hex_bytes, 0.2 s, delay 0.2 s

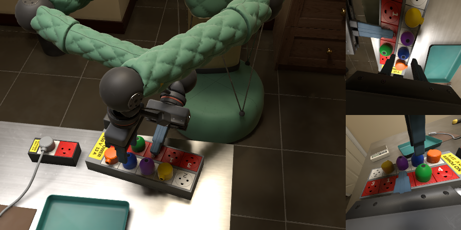R -60 783 564, -32 33 -89, -94 1 34, 0. L -123 736 530, -6 100 2, -33 0 -94, 44. Camera 836, -2 76 65, 100 2 0

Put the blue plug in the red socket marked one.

7FD7FF805800800800FFD8108098E07FF7F28019AC
